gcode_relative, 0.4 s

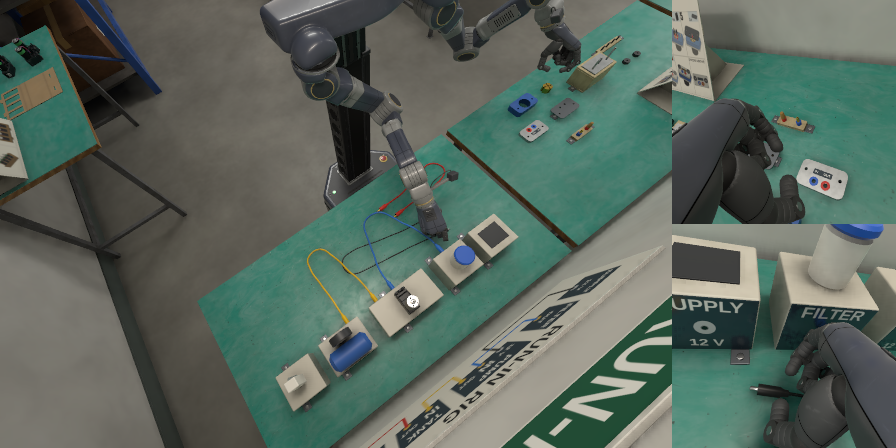R 558 -98 32, 16 34 -93, 90 -44 0, 14, tips 17 26 106, 17 68 108, 6 43 74, -10 40 66, -21 39 60. L 408 443 229, 25 -27 -93, -73 -69 0, 14, tips 17 -26 107, 17 -67 108, 6 -43 74, -10 -40 66, -22 -39 59. Base. Camera 716 -514 1004, -37 13 -92, 57 81 -11

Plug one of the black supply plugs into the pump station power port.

T1 G91 G1 X1.7 Y-0.4 Z-5.5 A0.2 B0.1 C-0.2 S14.7
T2 G91 G1 X0.0 Y0.0 Z0.0 A0.0 B0.0 C0.0 S13.8
